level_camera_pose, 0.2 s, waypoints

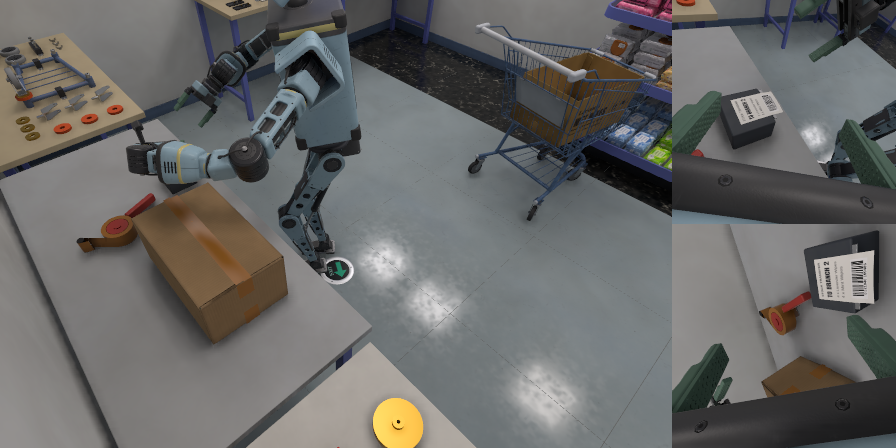R -556 837 1344, -65 57 -50, 45 82 36, 110. L -571 794 1103, -9 42 90, 100 0 10, 110. Base. Camera 1098, -1 73 68, 100 1 0
R361709586435557450545582536110 L357698526491542590600500510110 B500500500

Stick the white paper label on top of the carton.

B472521498
